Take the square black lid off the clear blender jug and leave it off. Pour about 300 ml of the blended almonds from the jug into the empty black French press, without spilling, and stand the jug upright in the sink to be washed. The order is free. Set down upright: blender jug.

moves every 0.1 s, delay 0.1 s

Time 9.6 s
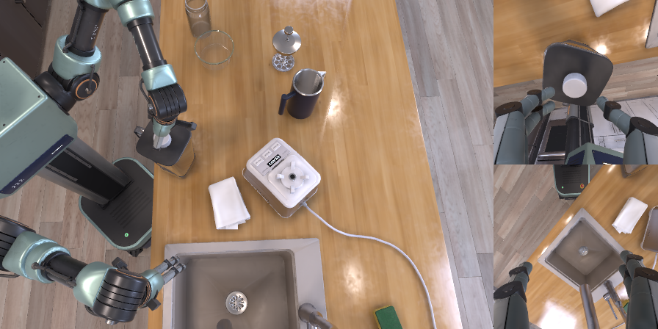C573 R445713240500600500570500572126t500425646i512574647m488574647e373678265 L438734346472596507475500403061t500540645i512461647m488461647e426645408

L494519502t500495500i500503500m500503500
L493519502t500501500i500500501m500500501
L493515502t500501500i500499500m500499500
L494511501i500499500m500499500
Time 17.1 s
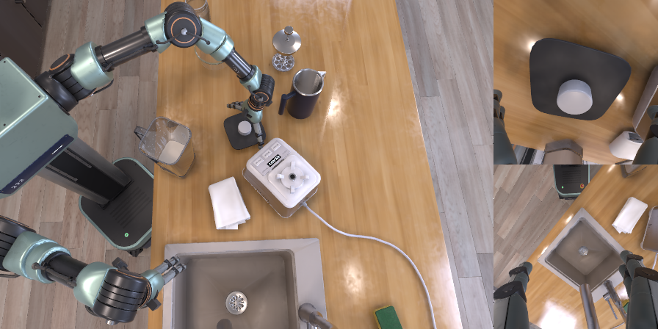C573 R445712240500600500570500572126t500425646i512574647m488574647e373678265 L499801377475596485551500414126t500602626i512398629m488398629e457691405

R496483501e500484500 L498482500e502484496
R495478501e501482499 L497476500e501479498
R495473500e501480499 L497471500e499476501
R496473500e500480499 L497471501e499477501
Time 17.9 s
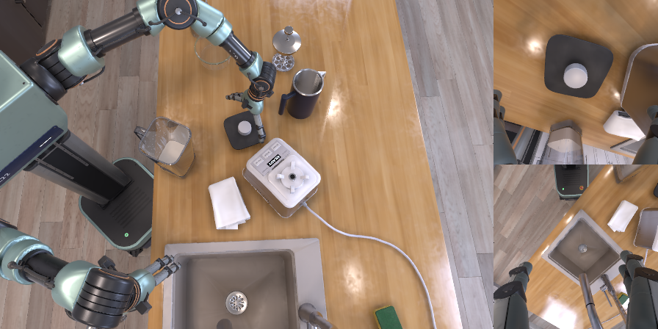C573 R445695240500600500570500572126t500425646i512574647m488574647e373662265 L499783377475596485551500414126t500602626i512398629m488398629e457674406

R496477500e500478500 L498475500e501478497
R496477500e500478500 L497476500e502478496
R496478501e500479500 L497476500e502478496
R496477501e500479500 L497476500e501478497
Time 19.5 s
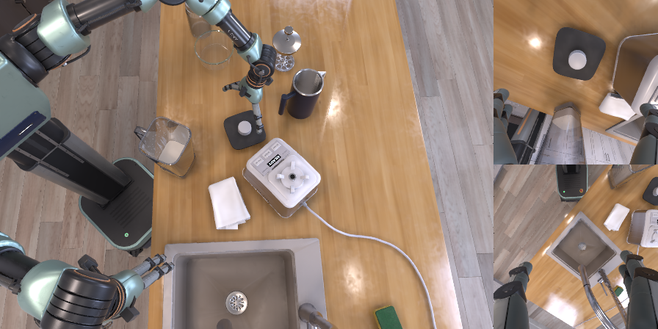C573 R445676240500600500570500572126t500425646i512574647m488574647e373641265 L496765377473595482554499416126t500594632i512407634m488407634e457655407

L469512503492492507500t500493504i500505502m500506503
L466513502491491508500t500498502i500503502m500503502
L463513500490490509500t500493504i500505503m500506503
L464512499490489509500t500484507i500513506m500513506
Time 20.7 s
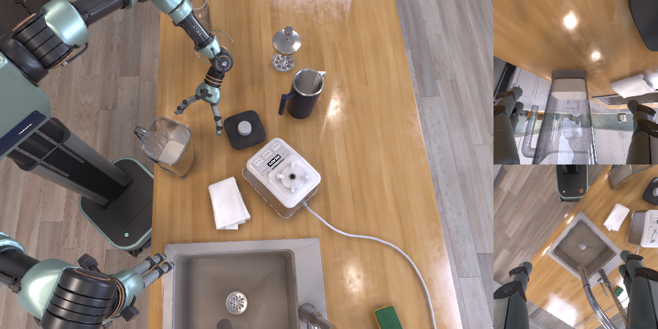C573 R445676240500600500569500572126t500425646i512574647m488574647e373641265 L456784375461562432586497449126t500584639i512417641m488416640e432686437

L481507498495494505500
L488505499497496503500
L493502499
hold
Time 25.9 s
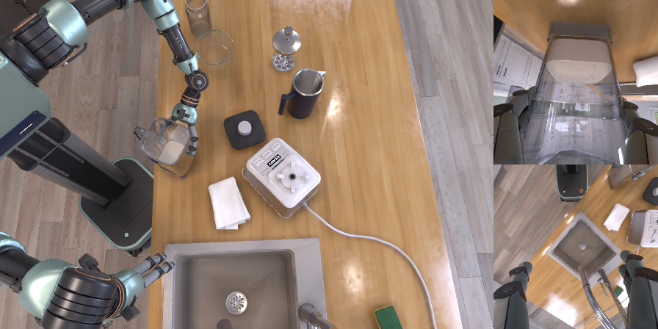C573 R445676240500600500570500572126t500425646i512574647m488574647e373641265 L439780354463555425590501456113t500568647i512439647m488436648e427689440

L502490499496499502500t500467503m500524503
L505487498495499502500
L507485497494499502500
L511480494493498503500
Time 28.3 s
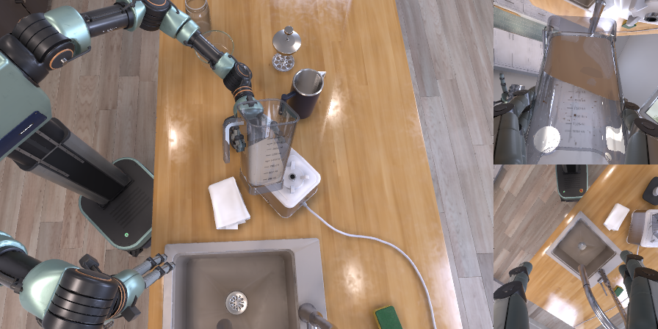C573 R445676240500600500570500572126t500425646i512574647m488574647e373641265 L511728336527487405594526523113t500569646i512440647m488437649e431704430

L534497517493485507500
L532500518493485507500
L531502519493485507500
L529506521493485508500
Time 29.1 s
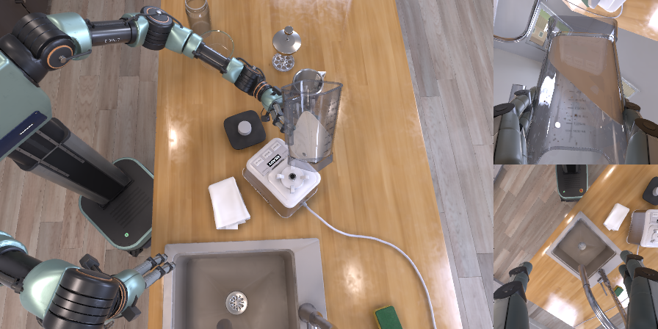C573 R446676240500600500570500572126t500425646i512574647m488574647e373641265 L542733352568484428567554551113t500570646i512441647m488438649e431714421

L520515519493487508500m500519502
L517515517493488508500
L514513514493490508500
L511512512494491507500
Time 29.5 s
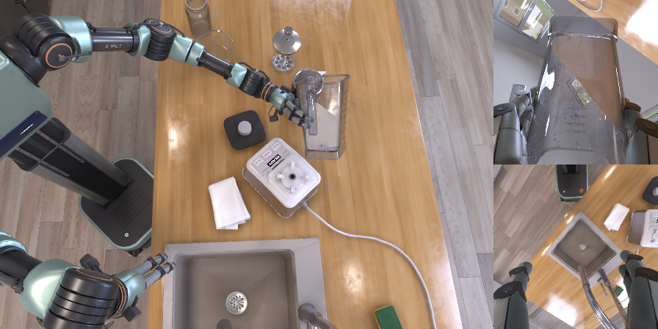C573 R446676240500600500570500572126t500425646i512574647m488574647e373641265 L554743361583490445546568557113t500571645i512442648m488438649e433720412

L508510511495492505500
L505507509496493504500
L503505506496495503500
L501502503497496502500m500517502
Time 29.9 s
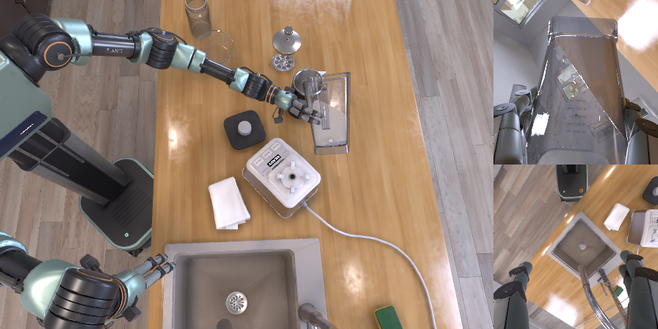C573 R446676240500600500570500572126t500425646i512574647m488574647e373641265 L558749365589494454534575557113t500571645i512442648m488439649e433721409

L499500502498497501500
hold
hold
hold
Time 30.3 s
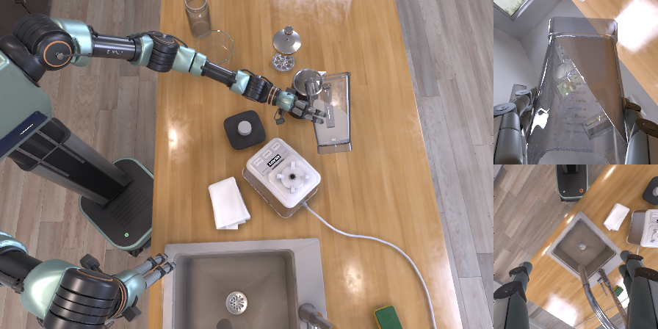C573 R446676240500600500570500572126t500425646i512574647m488574647e373641265 L560751366591496458529578556113t500571645i512442648m488439649e434722407

L496495500
L496494500498500498500
L496492499495498495500
L497491499492496492500
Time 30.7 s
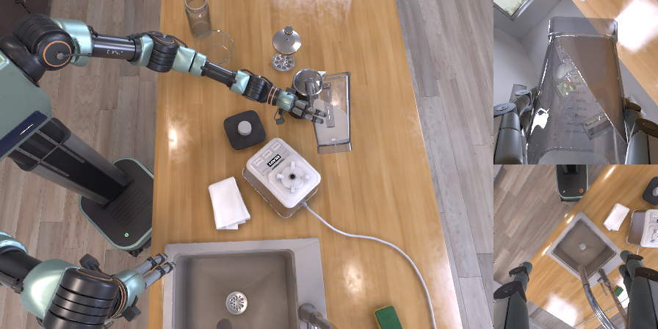C573 R446675240500600500570500572126t500425646i512574647m488574647e373641265 L560751367591496458529578555113t500571645i512442648m488439649e434722407

L497492499492496494500
L496492499493498496500t500458503i500530499m500525501
L495493500493500497500
L495493501493500497500
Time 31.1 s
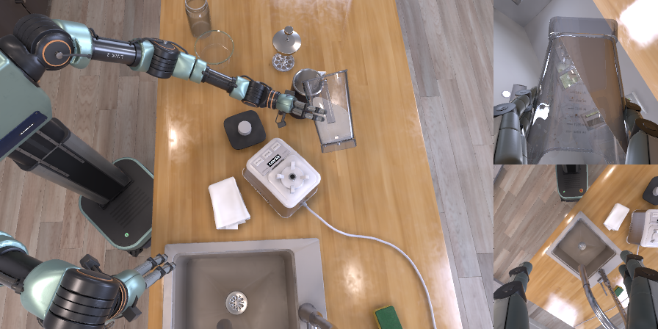C573 R446676240500600500570500572126t500425646i512574647m488574647e373641265 L560750366592486463532581548113t500571645i512442648m488439649e434724402

L496492501494500497500t500457502i500531499m500526501
L496492501495500497500
L496492501496500497500
L496492500496500497500
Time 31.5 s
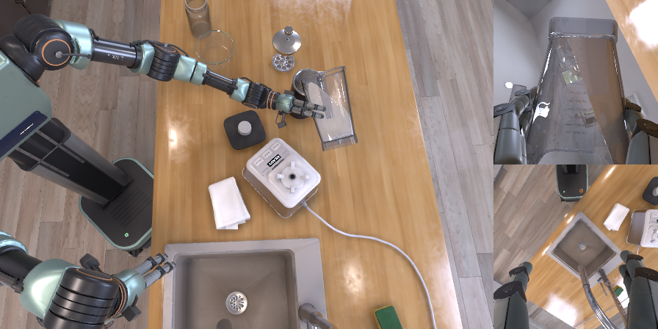C573 R446675240500600500570500572126t500425646i512574647m488574647e373641265 L560749367591481464534585541113t500571645i512442647m488439649e435725400

L496492500496500498500
L496493500497500498500
L496492501497500498500
L496492500497500498500
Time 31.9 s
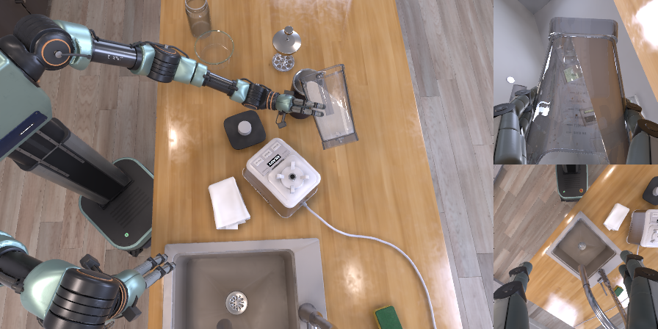C573 R446676240500600500570500572126t500425646i512574647m488574647e373641265 L560748367591477465535586537113t500571645i512442647m488439649e435725399

L496492501497500498500
L496493500497500498500
L496493500497500498500
L496493501
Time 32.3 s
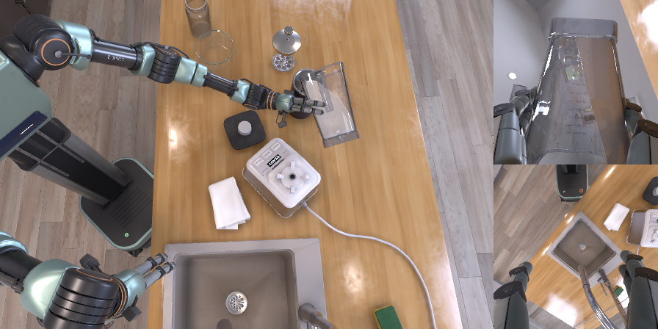C573 R446675240500600500570500572126t500425646i512574647m488574647e373641265 L560747368591475466536587533113t500571645i512442647m488439649e435725398

L496492501498500498500
L496491501497500498500
L496491500497499498500
L496491500497500498500
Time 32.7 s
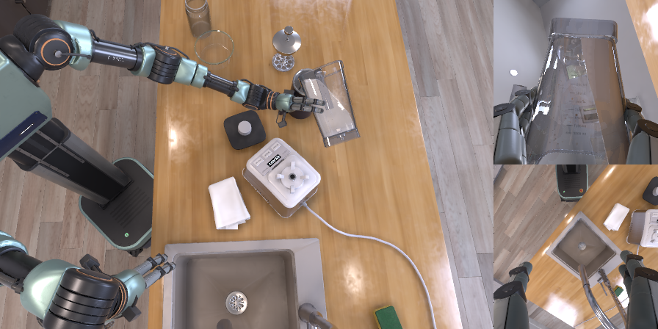C573 R446676240500600500570500572126t500425646i512574647m488574647e373641265 L560746368590473467537588530113t500571645i512442647m488439649e435725398

L496492501497500498500
L496492501497500498500
hold
L496493500498500499500
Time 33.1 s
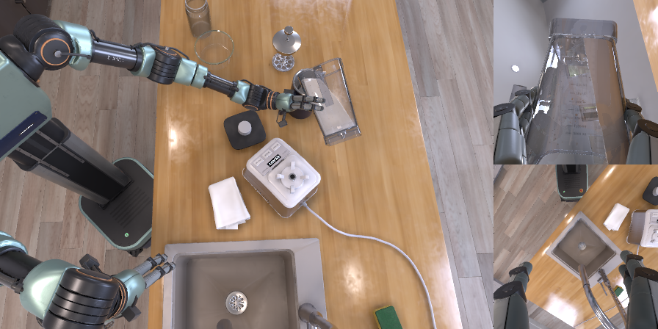C573 R446676240500600500570500572126t500425646i512574647m488574647e373641265 L560744369590470468538589526113t500571645i512442647m488439649e436725398

L496493501
L496493501499500498500
hold
hold
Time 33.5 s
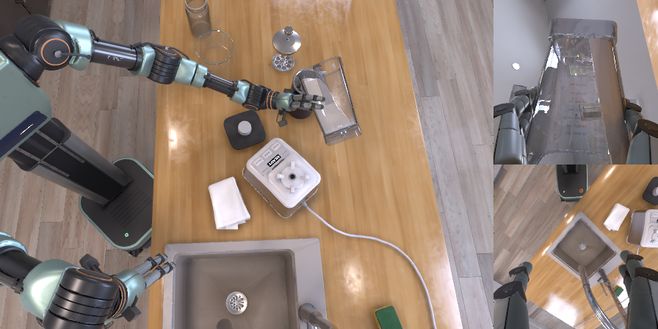C573 R446675240500600500570500572126t500425646i512574647m488574647e373641265 L560744369590469469539589524113t500571645i512442647m488439649e436725398

hold
hold
hold
hold
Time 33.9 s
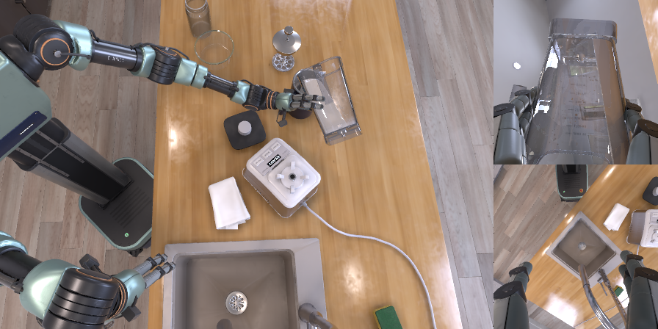C573 R446676240500600500570500572126t500425646i512574647m488574647e373641265 L560743369590469469539589524113t500571645i512442647m488439649e436725398

hold
hold
hold
hold
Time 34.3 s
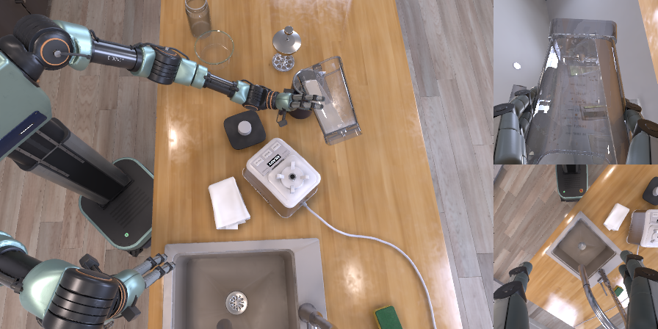C573 R445676240500600500570500572126t500425646i512574647m488574647e373641265 L560743369590469469539589524113t500570645i512442647m488439649e436725397

hold
hold
hold
hold
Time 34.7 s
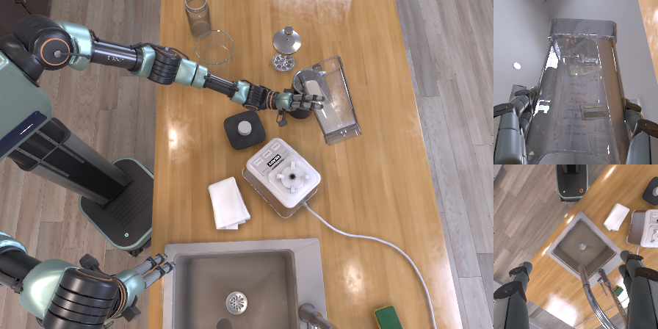C573 R445676240500600500570500572126t500425646i512574647m488574647e373641265 L560743369590469469539589524113t500570645i512442647m488439649e436725397

L497497499501500500500
L497499498503500500500
L497500498505500500500
L497501498506500501500
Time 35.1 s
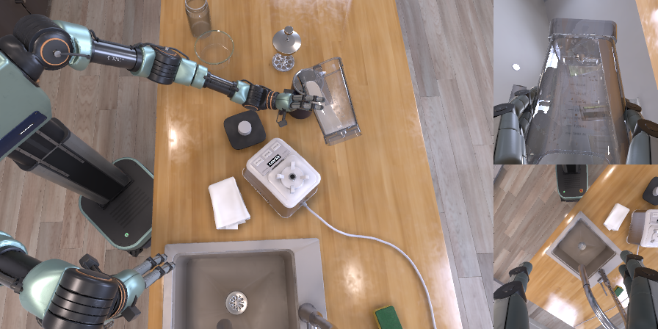C573 R445676240500600500570500572126t500425646i512574647m488574647e373641265 L560744369590470468538589526113t500570645i512442647m488439649e436725397

L497502497508500502500
L497502497509500502500
L497502497509500502500
L497502497509500502500
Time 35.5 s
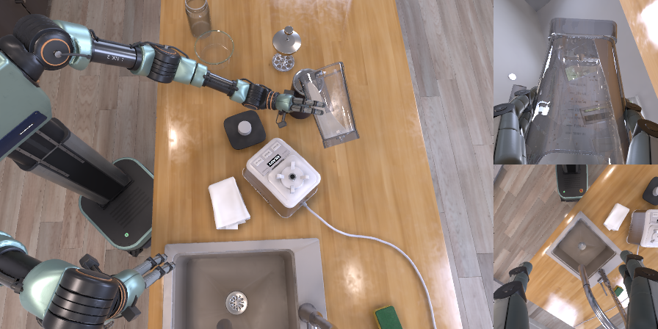C573 R445676240500600500570500572126t500425646i512574647m488574647e373641265 L560747367591478465535586537113t500570645i512442647m488439649e435725400

L497500498509500501500
L497499498509500501500
L497498498508500502500
L497497499507500502500
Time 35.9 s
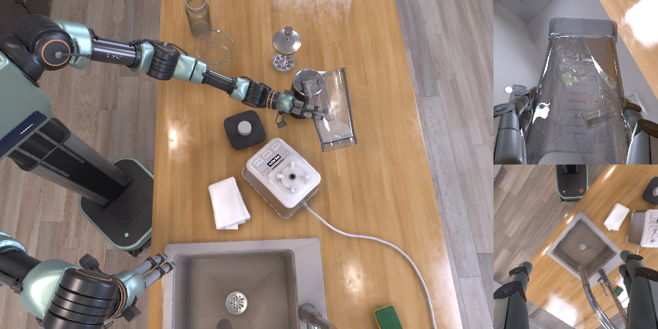C573 R445676240500600500570500572126t500425646i512574647m488574647e373641265 L560750366592486462533581549113t500570645i512442647m488439649e434724403

L497496500505500500500
L496496500503500500500
hold
hold
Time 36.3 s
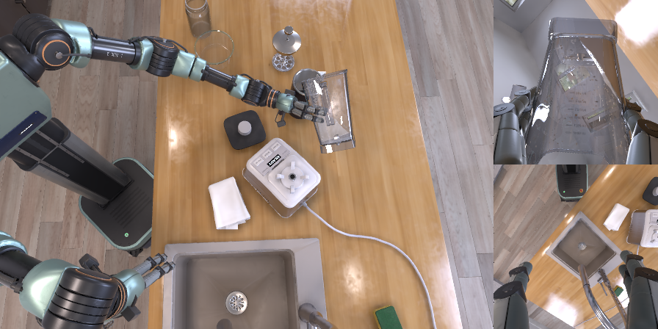C573 R445675240500600500570500572126t500425646i512574647m488574647e373641265 L560750366592490462531578554113t500570645i512442647m488439649e434724404

hold
hold
hold
L495494499
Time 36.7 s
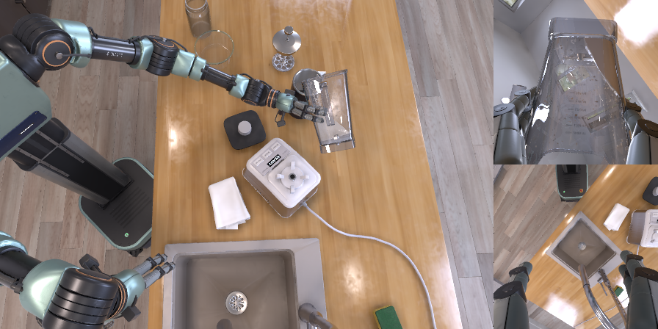C573 R445676240500600500570500572126t500425646i512574647m488574647e373641265 L560750366592490462531578554113t500570645i512442647m488439649e434724404

hold
hold
hold
hold
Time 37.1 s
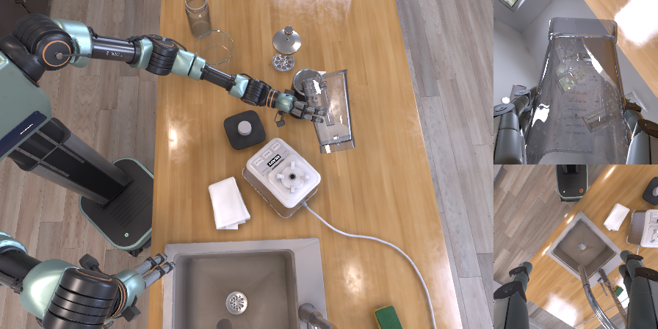C573 R445675240500600500570500572126t500425646i512574647m488574647e373641265 L560750366592490462531578554113t500570645i512442647m488439649e434724405

hold
hold
hold
hold
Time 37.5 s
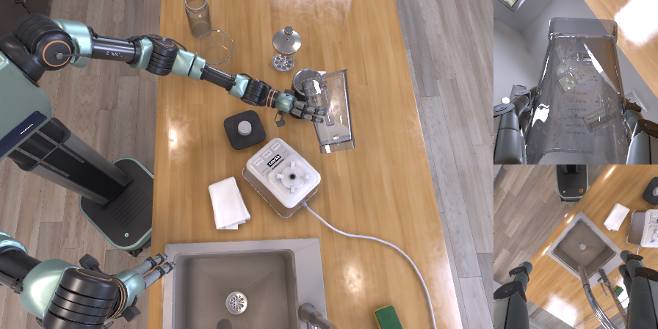C573 R445676240500600500570500572126t500425646i512574647m488574647e373641265 L560750366592490461531578554113t500570645i512442647m488439649e434724405

hold
hold
hold
hold
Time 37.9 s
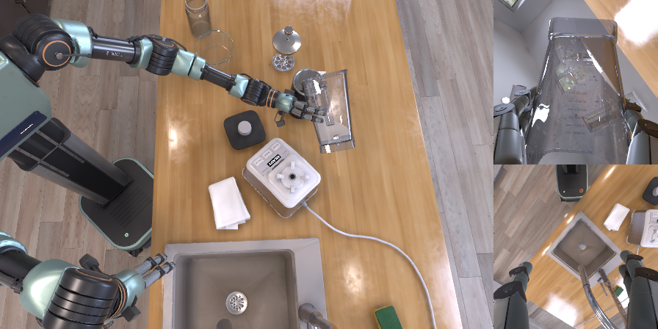C573 R445676240500600500570500572126t500425646i512574647m488574647e373641265 L560750366592490461531578554113t500570645i512442647m488439649e434724405

hold
hold
hold
hold
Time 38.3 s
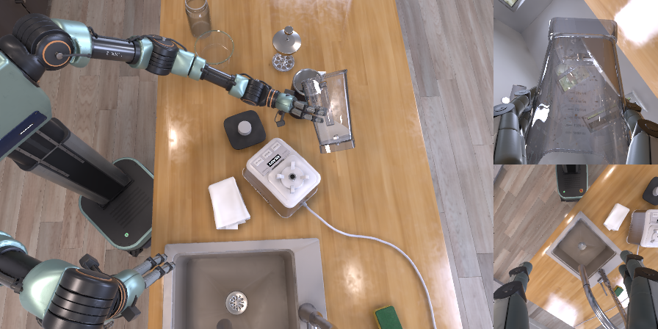C573 R445676240500600500570500572126t500425646i512574647m488574647e373641265 L560750366592490461531578554113t500570645i512442647m488439649e434724405

hold
hold
hold
hold
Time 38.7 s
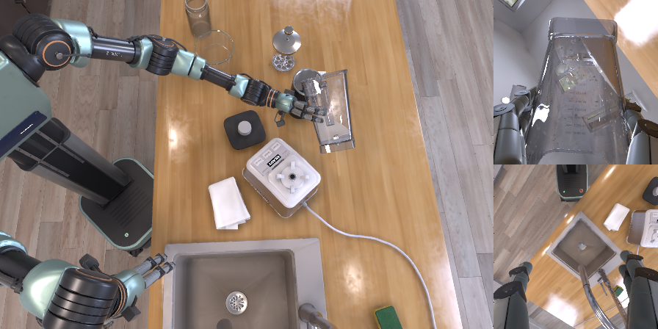C573 R445676240500600500570500572126t500425646i512574647m488574647e373641265 L560750366592490461531578554113t500570645i512442647m488439649e434724405

hold
hold
hold
hold
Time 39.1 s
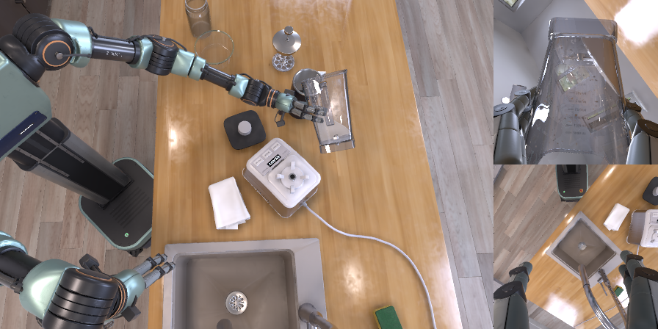C573 R445676240500600500570500572126t500425646i512574647m488574647e373641265 L560750366592490461531578554113t500570645i512442647m488439649e434724405

hold
hold
R494499499500500499500 L498492498501500499500
R494498497e500507498 L500488495
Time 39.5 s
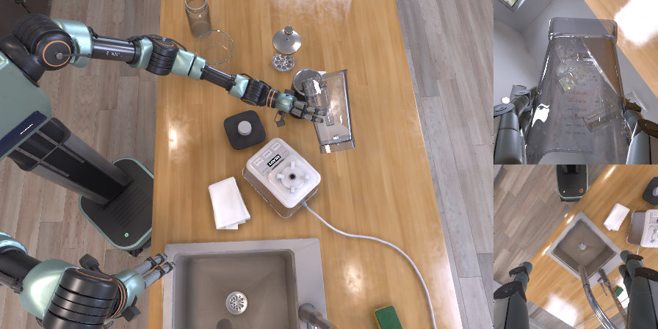C573 R445676240500600500570500572126t500425646i512574647m488574647e373641265 L560750366592490461531578554113t500570645i512442647m488439649e434724405

R494496495500501498500e500505497 L503483490502501499500
R494496493500502497500 L505479484503502500500
R494494490499502497500 L506473478505503501500
R494494487499502496500e497495494 L505470472507503501500
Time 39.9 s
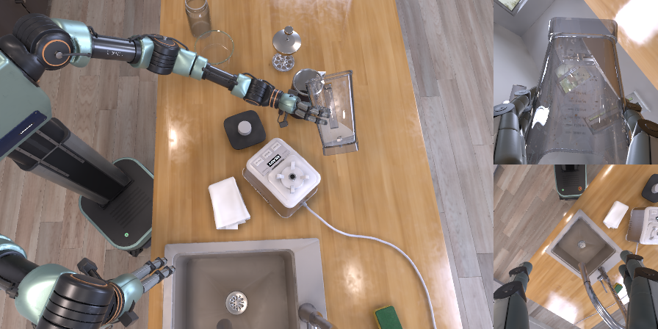C573 R446674238502600500570499571126t500425646i512574647m488574647e373643264 L562745362591492460531576556113t500570645i512442647m488439649e435722405

R493492485499503496500e495494494 L502468465509503501500
R493491484499503495500e496493492 L499468459511503501500
R493492483499503495500e496495492 L495470456512503501500
R493492483499503495500e497500492 L490474454512503501500
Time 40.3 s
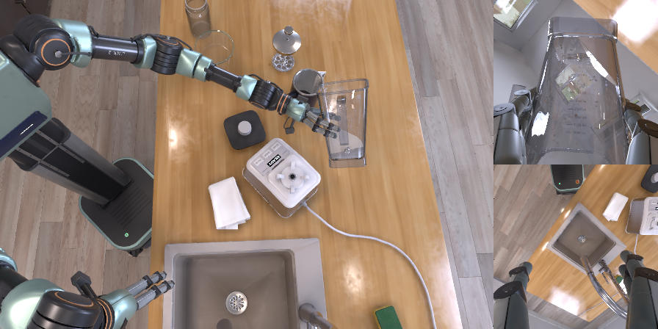C573 R446671231508600498573496568126t500425646i512574647m488574647e371640261 L565734347589501455532569565113t500570645i512442647m488439649e439720402

R493492484499503495500 L485476454512502500500t500457502i500532499m500527501
R492492484499503495500 L482478454513501499500
R492492484499503496500 L480480455513500499500
R492493483499503496500 L479480455512500499500
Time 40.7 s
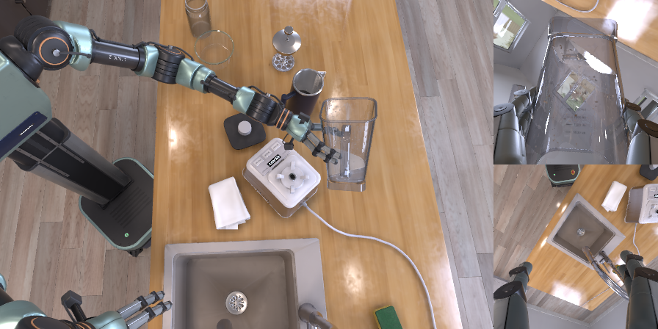C573 R445668223514599496576492565126t500425646i512574647m488574647e370643257 L561725328588511454533555577113t500570645i512441647m488438649e440722395

R491491484499503496500e494497493 L478480455512499499500
R491493485499503496500e497506492 L477480456511499499500
R491494485499503496500e497504492 L475479457511498499500
R492494487499503496500 L473478457511497500500
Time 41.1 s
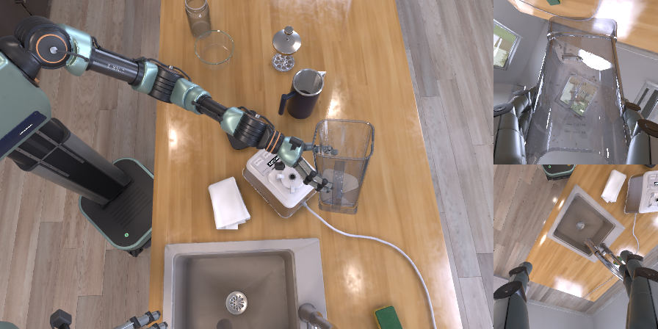C573 R444664216520598494578488562126t500425646i512574647m488574647e368641254 L553719309589519459532540586113t500570645i512441647m488438649e438726380

R492494490499502497500 L470478458511496501500
R492495492499501497500 L469478460510496501500
R493496495499501498500 L468478462510497502500
R493498498 L467479464509497503500
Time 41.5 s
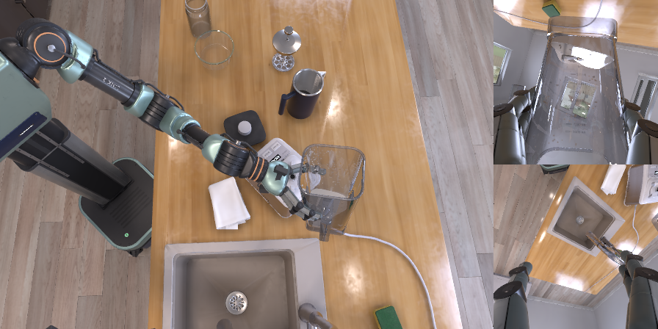C573 R443662210524597492579485559126t500425646i512574647m488574647e366642251 L541711291591527467526524593113t500569645i512441647m488438648e433729359

R494498501 L466480464509498504500
L465482465509499505500
R494499502500500499500 L467483468509499504500
R494500502 L470485471508500504500
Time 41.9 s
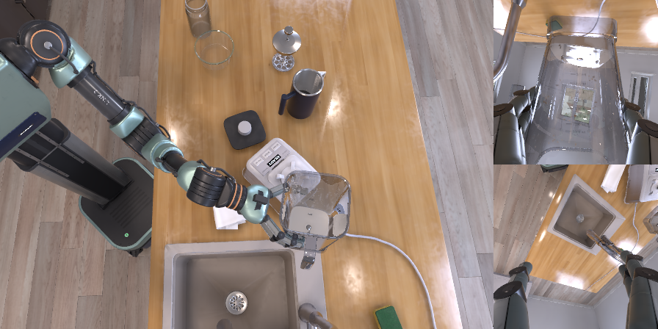C573 R443662209524597491580485559126t500425646i512574647m488574647e365639252 L527704276589537475522512597113t500569645i512441647m488438648e426725337

L475487476506501504500t500459502i500534499m500529501
L479489482505501503500
L485491489503501501500
L490493494502501500500
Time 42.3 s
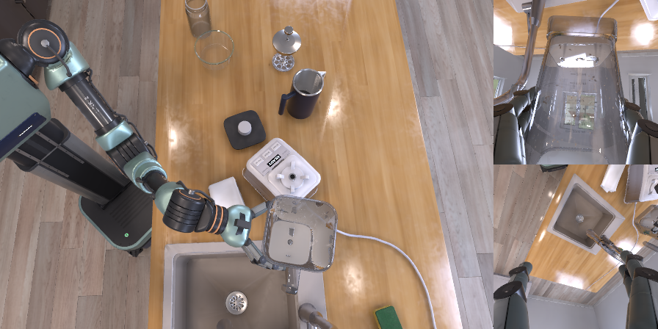C573 R442662209525597492579485559126t500425646i512574647m488574647e366642251 L516700265587545479522502597113t500569645i512441647m488438648e419719325

L494496498
L497497501500500500500
hold
L498497501
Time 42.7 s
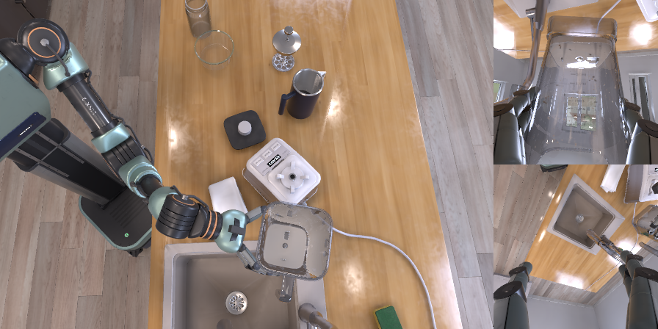C573 R442662209525597492579485559126t500425646i512574647m488574647e366641251 L514699263586546479523500597113t500569645i512441647m488438648e418717322

hold
hold
hold
L497497502
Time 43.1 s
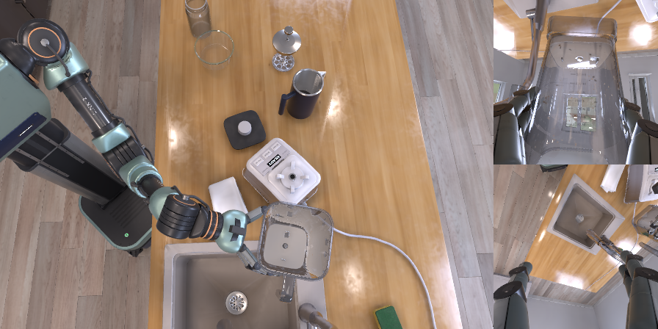C573 R442662209525597492579485559126t500425646i512574647m488574647e366641251 L514699263586547479523500597113t500569645i512441647m488438648e418717322

L498498502
hold
L498498502
hold
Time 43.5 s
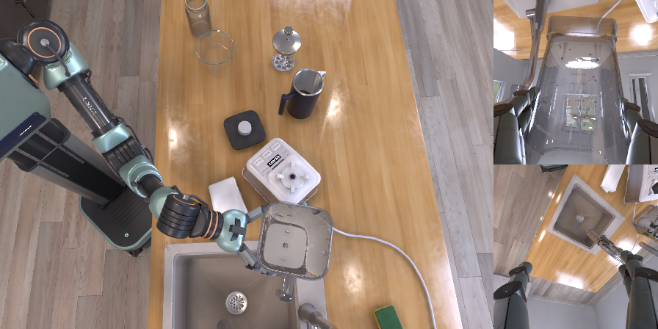C573 R442662209525597492579485559126t500425646i512574647m488574647e366641251 L514699263586547479523500597113t500569645i512441647m488438648e418717323

hold
hold
R495501503 L498498501
R495504503e499500501 L498501501e502501499
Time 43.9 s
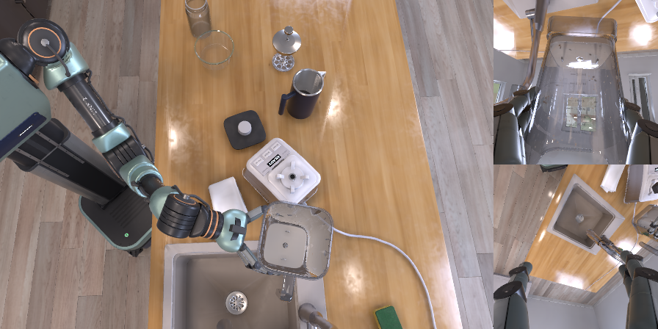C573 R442662209525597492579485559126t500425646i512574647m488574647e366641251 L515699263586547479523500597113t500569645i512441647m488438648e418718323

R495508502e498503501 L497505501e502506499
R495512502e498509501 L497509501e502511498
R495516502e499515500 L498513501e502514499
R495521503e501524499 L498518501e501517499
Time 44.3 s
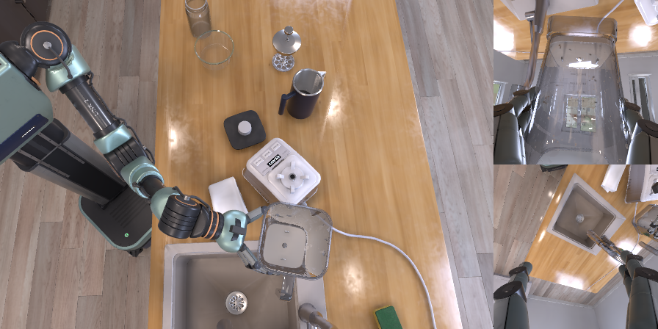C573 R442665209525597492579485559126t500425646i512574647m488574647e366644251 L515703263586547479523500597113t500569645i512441647m488438648e418721323

R495525503e503532498 L497521501e500520500
R495525503e503531498 L497522501e500521500
R495523502e501525499 L498520501e501520500
R495519502e499516500 L498516501e502518499
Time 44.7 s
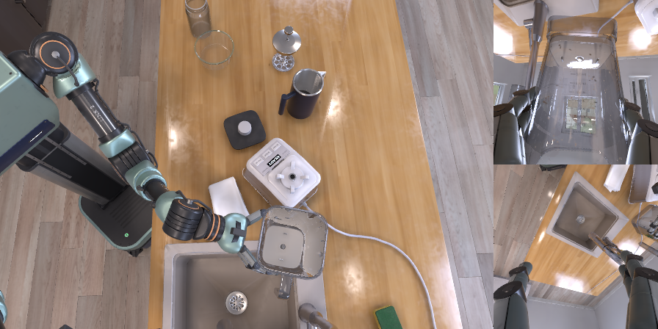C573 R442675209525597492579485559126t500425646i512574647m488574647e367657250 L515713263586547480523500597113t500569645i512441647m488438648e418730323

R495518503e498515501 L497515502e502518499
R495518503e499516500 L497515502e502518499
R495522503e500520500 L497518501e501519499
R496521502e499517500 L498518501e502519499
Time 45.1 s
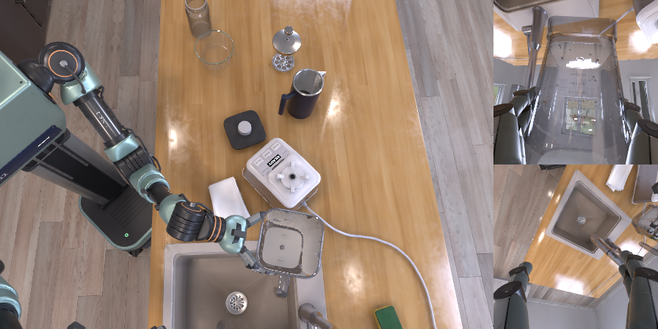C573 R442684209525597492579485559126t500425646i512574647m488574647e367666250 L515721263586547479523500597113t500569645i512441647m488438648e418739323

R496521501e499517500 L498518501e501518499
R496519502e499517500 L498517501e501518499
R496518502e499516500 L497516501e501517499
R495516503e498513501 L497514501e502516498
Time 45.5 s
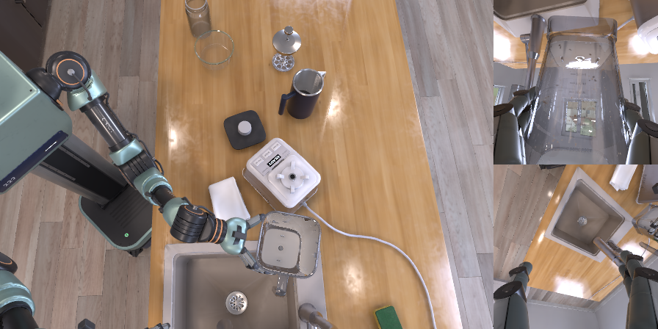C573 R442693209525597492579485559126t500425646i512574647m488574647e367675250 L515731263586547480523500597113t500569645i512441647m488438648e418748323

R495518502e499516500 L497515501e502518498
R496519502e499517500 L498516501e502518499
R496520502e499516500 L498516501e502517499
R496520502e499518500 L498517501e501518499
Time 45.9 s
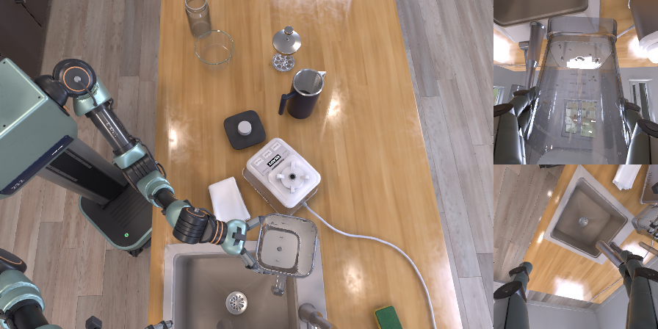C573 R442701209525597492579485559126t500425646i512574647m488574647e367684250 L514739263586547479523500597113t500569645i512441647m488438648e418756323

R496519502e499517500 L497516501e501518499
R496520502e499518500 L497517501e501519499
R496519502e499518500 L498517501e501518499
R496519502e499516500 L498516501e502517499
